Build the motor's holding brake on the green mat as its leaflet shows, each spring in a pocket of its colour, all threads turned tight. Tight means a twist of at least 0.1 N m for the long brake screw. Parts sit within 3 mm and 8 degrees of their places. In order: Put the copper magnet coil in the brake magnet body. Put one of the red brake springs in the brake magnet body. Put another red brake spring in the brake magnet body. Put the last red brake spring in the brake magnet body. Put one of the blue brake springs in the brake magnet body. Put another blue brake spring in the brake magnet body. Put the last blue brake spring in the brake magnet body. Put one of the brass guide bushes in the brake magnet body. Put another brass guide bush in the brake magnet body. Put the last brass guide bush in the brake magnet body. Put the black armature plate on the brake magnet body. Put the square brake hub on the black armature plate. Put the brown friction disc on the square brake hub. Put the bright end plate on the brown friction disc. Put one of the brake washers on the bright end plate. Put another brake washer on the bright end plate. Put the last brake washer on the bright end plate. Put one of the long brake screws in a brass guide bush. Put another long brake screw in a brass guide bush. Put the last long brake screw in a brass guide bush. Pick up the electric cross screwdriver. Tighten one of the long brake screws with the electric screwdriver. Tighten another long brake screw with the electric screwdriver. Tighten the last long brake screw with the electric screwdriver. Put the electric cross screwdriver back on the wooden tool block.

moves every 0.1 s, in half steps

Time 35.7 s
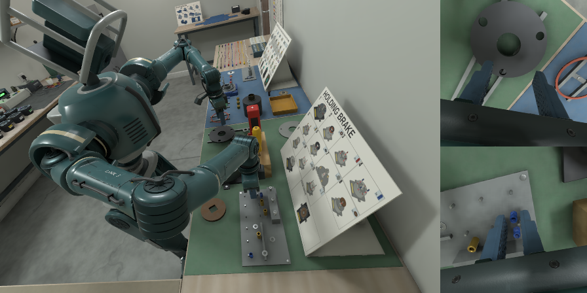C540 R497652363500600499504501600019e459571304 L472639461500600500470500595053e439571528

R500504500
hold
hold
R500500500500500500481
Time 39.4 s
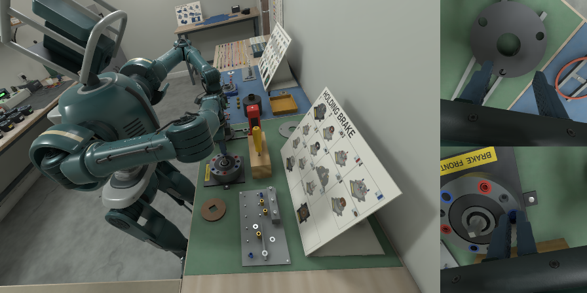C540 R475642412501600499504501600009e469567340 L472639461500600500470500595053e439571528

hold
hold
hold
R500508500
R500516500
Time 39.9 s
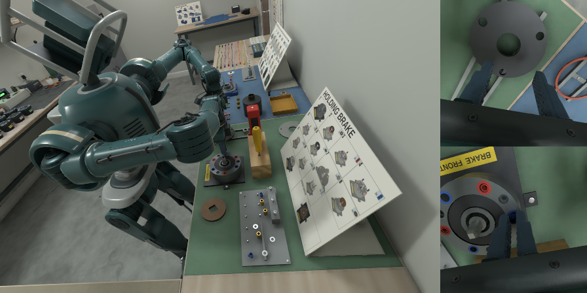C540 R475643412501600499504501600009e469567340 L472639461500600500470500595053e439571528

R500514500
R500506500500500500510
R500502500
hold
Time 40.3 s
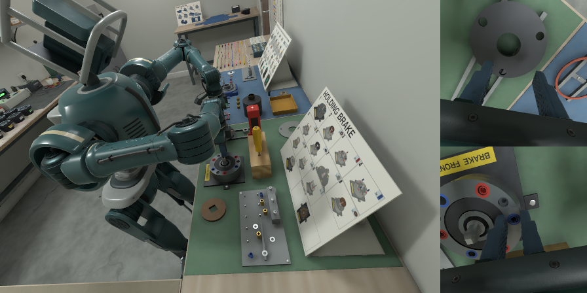C540 R475645412501600499504501600019e469568341 L472639461500600500470500595053e439571528

hold
R500498500
R500484500
R502470496
R507456481
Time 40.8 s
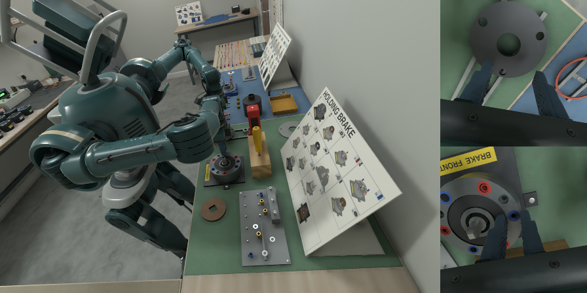C540 R475642411501600499504501600019e469567340 L472639461500600500470500595053e439571528

R510450460
R518468433e489474435
R522496411e483486415
R526512397e477498407
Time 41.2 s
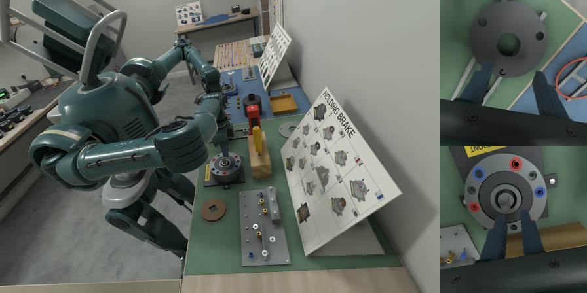C540 R479636398501600499504501600019e467562326 L472639461500600500470500595053e439571528

R527516396e472504409
R527516396500500500500e468508414
R533516398e464506421
R546516407
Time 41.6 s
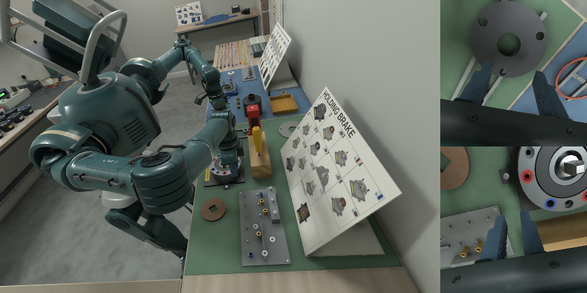C540 R485639375501600500504500600019e460563308 L472639461500600500470500595053e439571528

R560516420
R568516446
R566514467500500500500
R551508486
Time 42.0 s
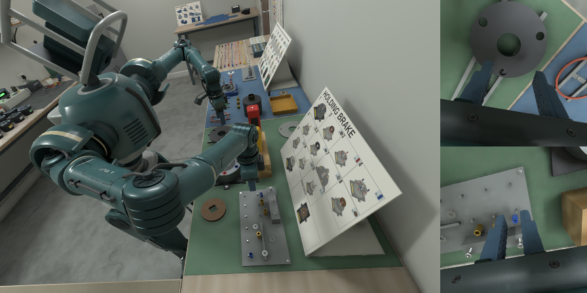C540 R499642362500600500504500600019e458566303 L472639461500600500470500595053e439572528

R533504496
R515500501
R504500500
hold
hold
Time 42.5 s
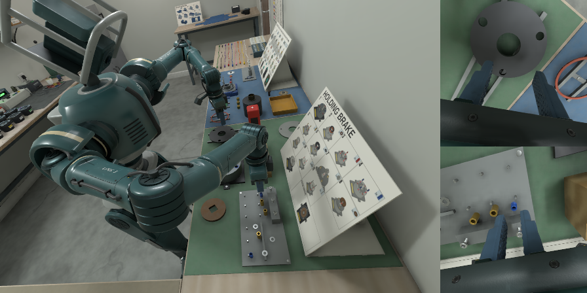C540 R503643362500600500504500600019e459567305 L472639461500600500470500595053e439572528

R500510500
R502522501
R502536501498500499500
R500542500
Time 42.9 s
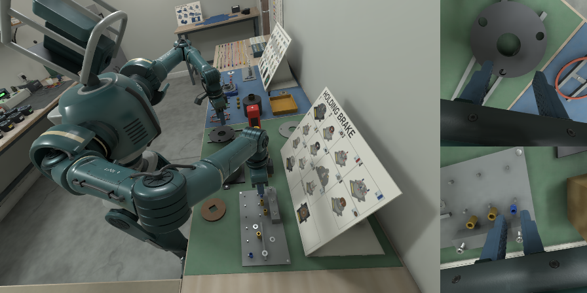C540 R504647362500600499504501600019e460570305 L472639461500600500470500595053e439572528

R500534500
R500522500
hold
hold
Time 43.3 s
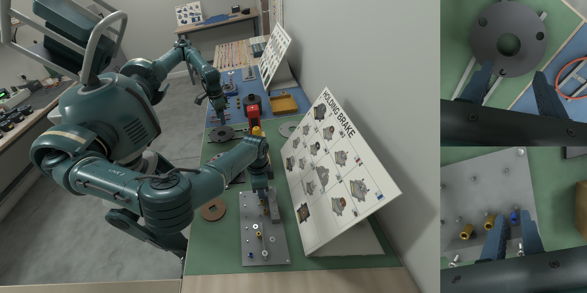C540 R503653362501600499504501600019e460573306 L472639461500600500470500595053e439572528

R500500500
hold
R500500500500500500481
hold
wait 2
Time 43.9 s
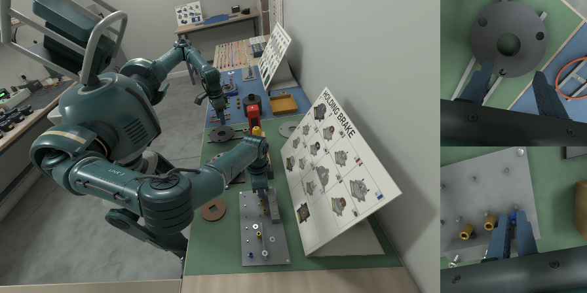C540 R503653362501600499504501600009e460573306 L472639461500600500470500595053e439572528

hold
R500494500
R500486500
R500474500
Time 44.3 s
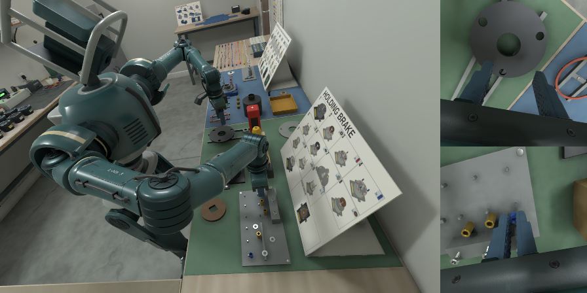C540 R503651362501600499504501600009e460572306 L472639461500600500470500595053e439572528

R497464501
R486452511
R468450525e496464498
R444464544499500502500e501468507
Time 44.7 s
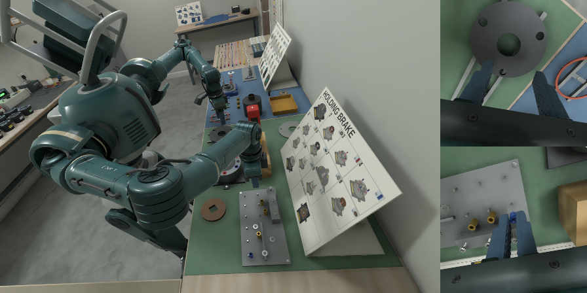C540 R499641366501600499504501600009e459566305 L472639461500600500470500595053e439571528

R424486559e508484517
R411496566e511492523
R410494568502500501500e513488528
R410494568
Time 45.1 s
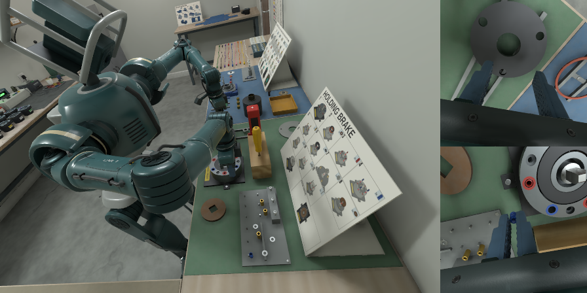C540 R480639380501600499504501600009e461563310 L472639461500600500470500595053e439571528

R414496566
R424498557
R438498548
R459504531
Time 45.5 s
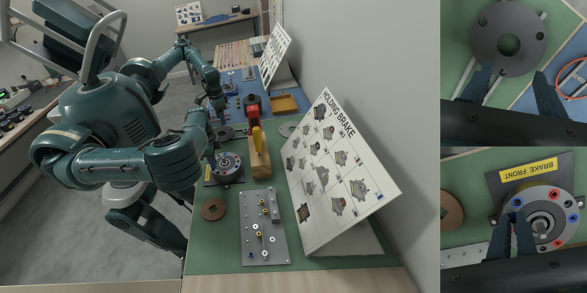C540 R464639391501600499504501600009e465562319 L472639461500600500470500595053e439571528

R480510515
R493508506
hold
hold
hold
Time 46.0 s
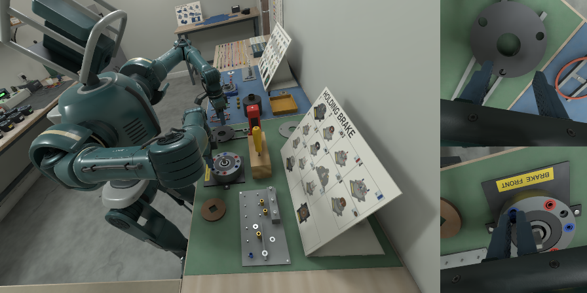C540 R463640393501600499504501600009e466563321 L472639461500600500470500595053e439571528

R503506499
R503512499
R502514501
R502510501
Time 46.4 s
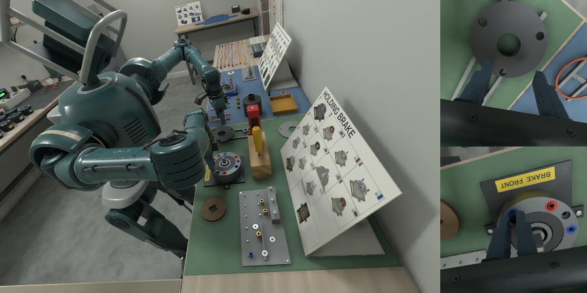C540 R463642393501600499504501600009e466564322 L472639461500600500470500595053e439571528

hold
hold
hold
R500510500
R500518500
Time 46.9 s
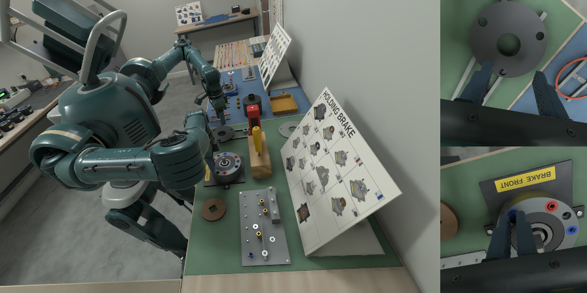C540 R463643393501600499504501600009e466565322 L472639461500600500470500595053e439571528

R500514500
R500506500500500500510
hold
hold
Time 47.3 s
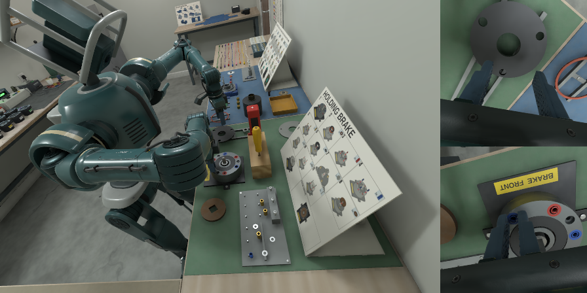C540 R463646393501600499504501600017e466566322 L472639461500600500470500595053e439571528

hold
R500498500
R500486500
R503476495
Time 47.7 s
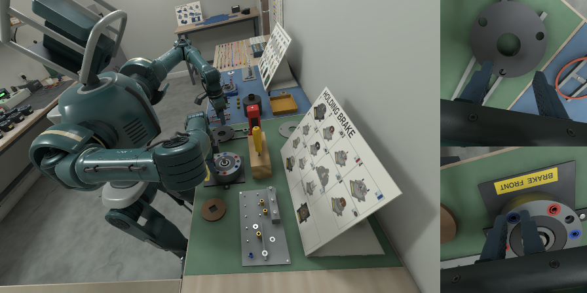C540 R463644393501600499504501600019e466565322 L472639461500600500470500595053e439571528

R509476471
R517482444e477480445
R524490421e467484429
R527498409
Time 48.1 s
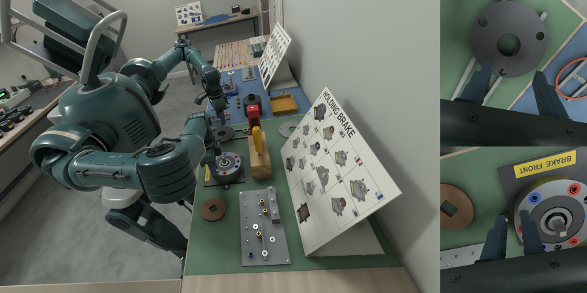C540 R467640382501600499504501600019e462562311 L472639461500600500470500595053e439571528

R529502405
R529504405
R531504406500500500500
R532504404
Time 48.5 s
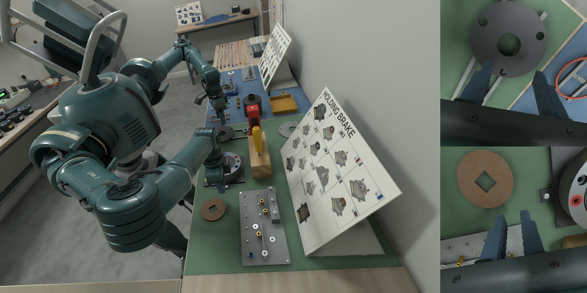C540 R473641364500600499504501600019e451562294 L472639461500600500470500595053e439571528

R532504404
R532504404e446500450
R530504404e446500455
R532502404e450504461
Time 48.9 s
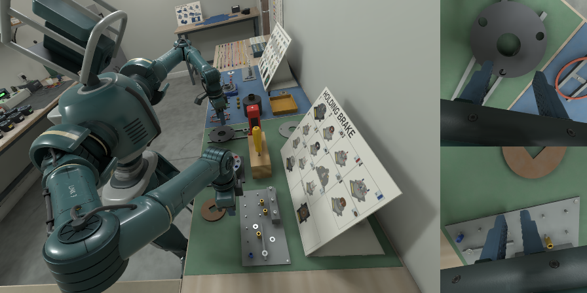C540 R480642340500600500504500600019e439563282 L472639461500600500470500595053e439571528

R532502404e455506468
R530504408e463504476
R526504422
R521502437
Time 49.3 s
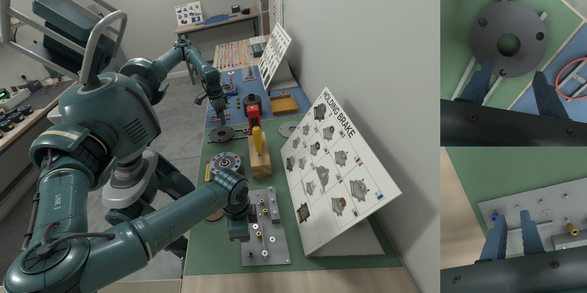C540 R487642321500600500504500600019e431565276 L472639461500600500470500595053e439571528

R514502456
R508500473
R503500488
R501500498501500498500
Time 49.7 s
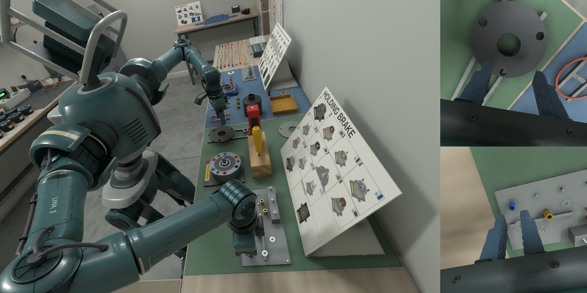C540 R489642314499600500504500600019e429565275 L472639461500600500470500595053e439571528

hold
hold
R501510498
R501524498498500499500
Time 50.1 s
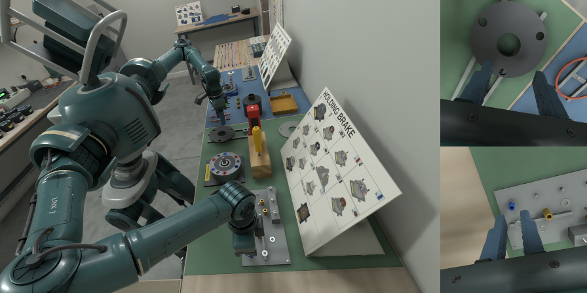C540 R489643314500600500504500600019e428566275 L472639461500600500470500595053e439571528

R499538497
R498544499
R498536499
R500522500
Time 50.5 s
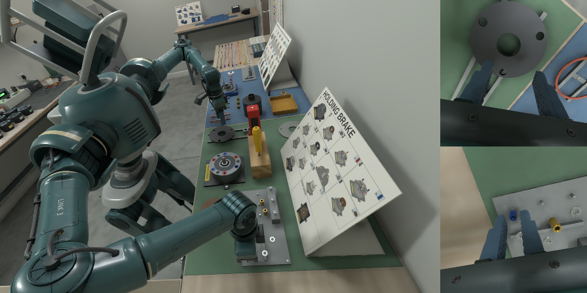C540 R489651313500600499504501600019e430569275 L472639461500600500470500595053e439571528

R500510500
hold
hold
hold
R500498500500500500481
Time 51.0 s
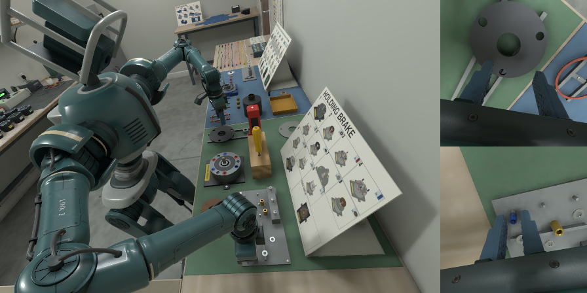C540 R489653313500600499504501600019e430569275 L472639461500600500470500595053e439571528

hold
hold
hold
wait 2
R500498500
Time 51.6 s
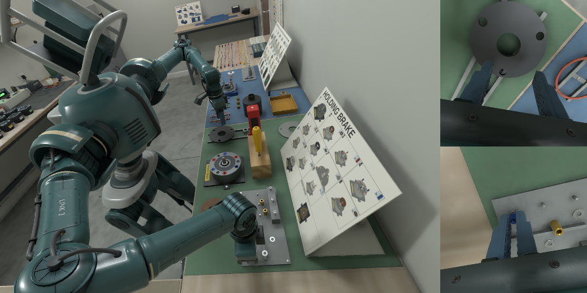C540 R489653313500600499504501600009e430569275 L472639461500600500470500595053e439571528

R500492500
R502482501
R502470501
R499462511
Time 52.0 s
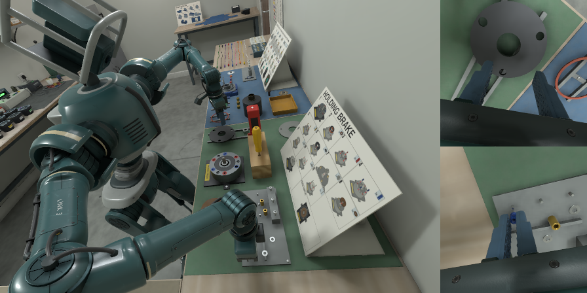C540 R489649313501600499504501600009e429568275 L472639461500600500470500595053e439571528

R497462534e508480506
R498470561e525476516
R498484583
R497492596
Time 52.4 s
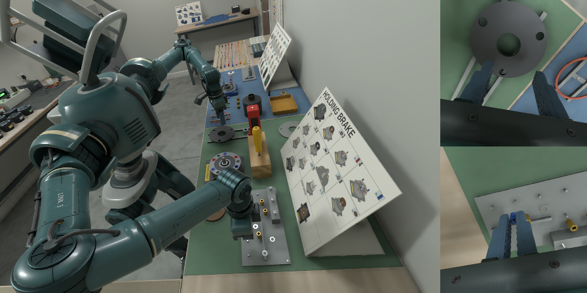C540 R488642325501600499504501600009e434564279 L472639461500600500470500595053e439571528

R497494600
R497494600
R497496600
R495496599e555488557
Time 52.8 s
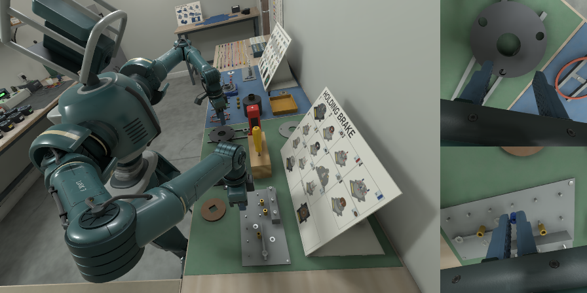C540 R488641347501600499504501600009e447563289 L472639461500600500470500595053e439571528

R496494598
R498492598
R498494598
R498496598
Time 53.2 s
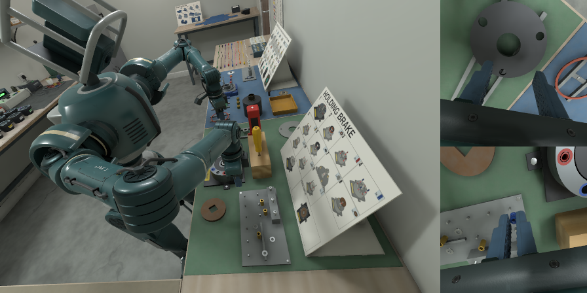C540 R487640369501600499504501600009e458562304 L472639461500600500470500595053e439571528

R499494597500500500500
R497494587
R499496572
R500502551
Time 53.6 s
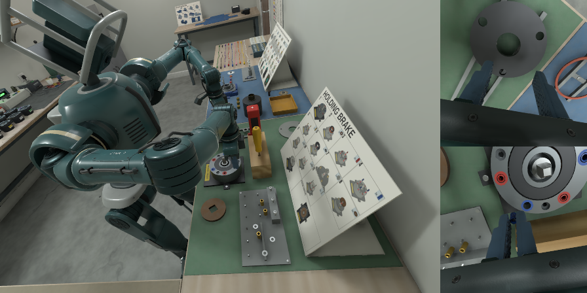C540 R486639388501600499504501600009e465563319 L472639461500600500470500595053e439571528

R501508527
R499508511
hold
hold
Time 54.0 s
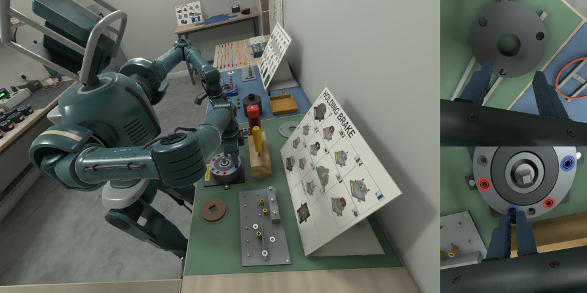C540 R486640392501600499504501600009e466564323 L472639461500600500470500595053e439571528

hold
R498506499e500498500
R496512498e500498500
R498512499
R498510499
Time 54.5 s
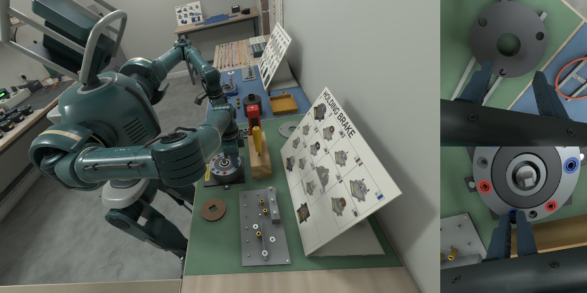C540 R485642392501600499504501600009e466564323 L472639461500600500470500595053e439571528

hold
R500502500
hold
hold
R500508500
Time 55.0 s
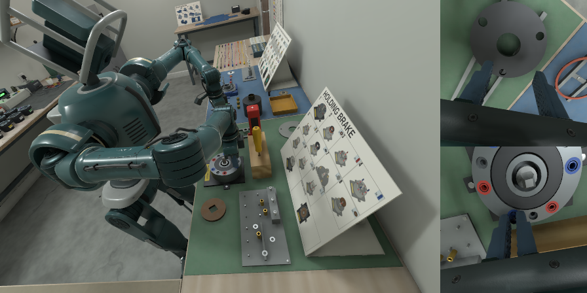C540 R485643392501600499504501600009e466564323 L472639461500600500470500595053e439571528

R500516500
R500514500
R500506500500500500510
R500502500
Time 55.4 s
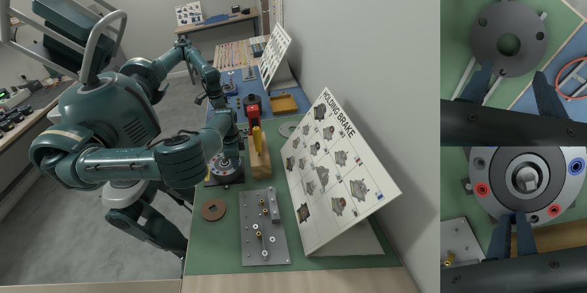C540 R485645392501600499504501600009e467566323 L472639461500600500470500595053e439571528

hold
hold
hold
hold
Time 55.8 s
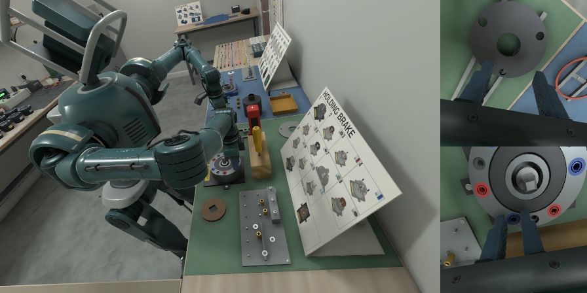C540 R485645392501600499504501600019e467566323 L472639461500600500470500595053e439571528

R500498500
R501486498
R502472492
R509474462
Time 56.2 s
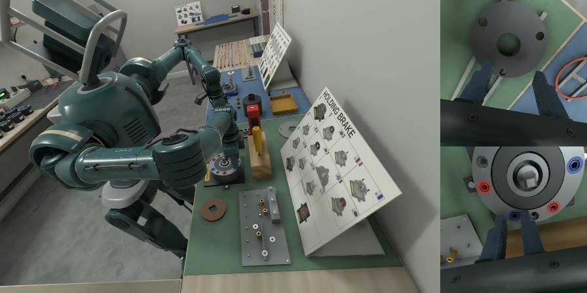C540 R485642391501600499504501600019e466564322 L472639461500600500470500595053e439571528

R515486430500500500503
R520500406
R524506397
R523508394502500501500
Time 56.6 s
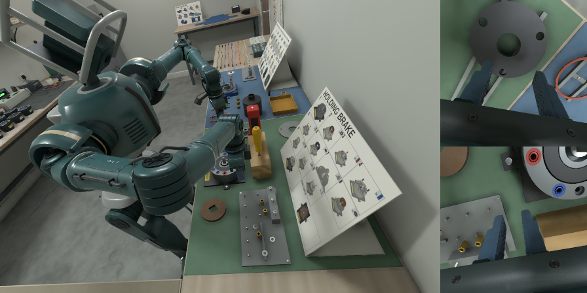C540 R490641372501600499504501600022e460564307 L472639461500600500470500595053e439571528

R526508397
R538508419
R547506443e491502487
R543504469
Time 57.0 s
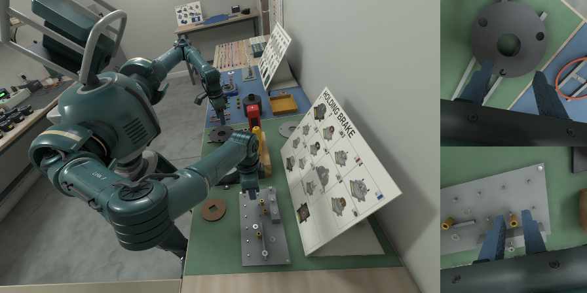C540 R498643354500600500504500600022e454565297 L472639461500600500470500595053e439571528

R529502489
R513502500
R504500500
hold
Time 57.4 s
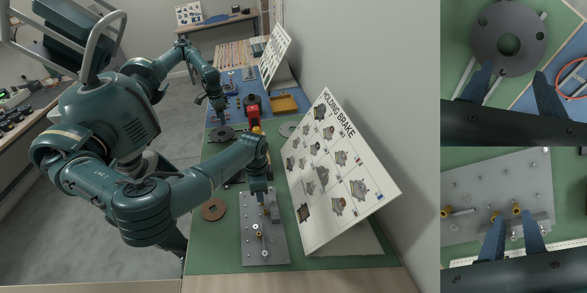C540 R502643353500600500504500600022e455566298 L472639461500600500470500595053e439571528

hold
R504510502
R505522504
R505536504497500501500
R503542504
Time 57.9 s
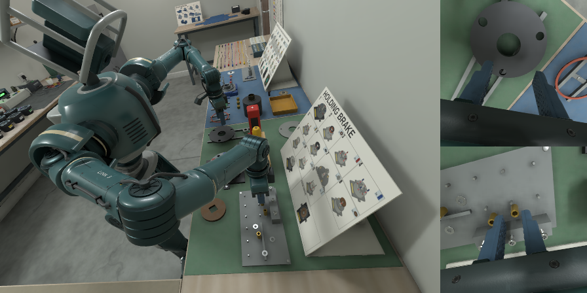C540 R502646354500600500504500600022e456568300 L472639461500600500470500595053e439571528

R501534503
R500522500
hold
R500504500
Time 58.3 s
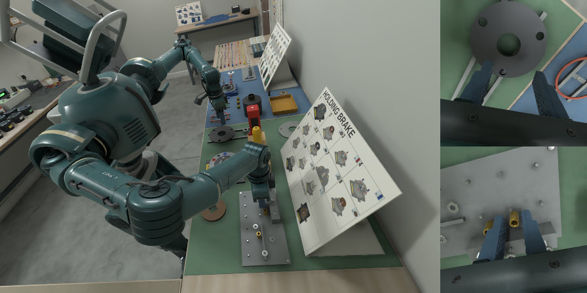C540 R503653354500600499504501600022e457571301 L472639461500600500470500595053e439571528

hold
hold
R500498500500500500478
hold
hold
